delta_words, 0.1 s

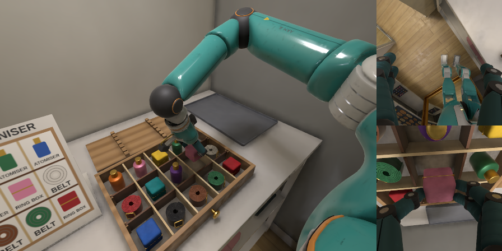R 10 382 409, 26 90 34, -68 -8 73, 41, tips 0 -29 145, 12 30 146, -12 29 147. L -170 261 -156, -1 100 0, 7 0 100, 126, tips 0 75 145, 12 -74 147, -12 -74 147. Base. Camera 1323, -1 58 81, 100 2 0

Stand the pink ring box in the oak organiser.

R down 4 close 15t500512497i500492498m500491498 L right 0 B500500500
